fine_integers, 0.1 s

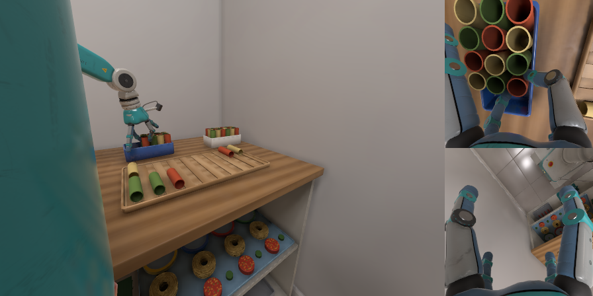R 450 -178 347, 0 0 -100, 0 100 0, 126, tips 0 -73 123, 72 0 123, 0 72 123, -72 0 123. L 266 707 79, 23 16 -96, 65 -76 3, 24, tips 0 18 123, 93 0 111, 0 -20 123, -93 0 111. Base. Head 50 17. Camera 137 72 218, 61 74 -30, 77 -64 0
45019,-17812,34715,10,-31409,-5,12610,0,-7260,12320,7240,0,12327,0,7241,12327,-7239,0,12327,26600,70680,7920,-28531,-10587,-4259,2388,0,1756,12333,9346,0,11101,0,-1972,12302,-9346,0,11097,0,0,0,8805,3005

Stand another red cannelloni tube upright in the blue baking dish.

45029,-17797,34701,6,-31409,-1,12610,0,-7253,12323,7235,0,12329,0,7235,12329,-7235,0,12329,26593,70707,7856,-28532,-10595,-4246,2748,0,2056,12333,9394,0,11049,0,-2172,12302,-9395,0,11045,-5,-1,0,8782,2993
